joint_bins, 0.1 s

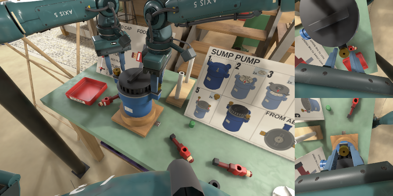R joints 121 -5 -123 75 -48 70 163, 468 57 217, 0 0 -100, -98 19 0, 36. L joints 100 40 -95 84 -82 93 -99, 523 215 218, -1 0 -100, -60 80 1, 36. Torso joints 393. Base. Head 11 46. Camera 108 16 523, 68 14 -72, 20 -98 0

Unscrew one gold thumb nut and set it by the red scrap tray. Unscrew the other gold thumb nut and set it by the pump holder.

127 128 128 127 128 127 128 84 127 128 128 128 128 127 128 83 128 128 128 128 128 128
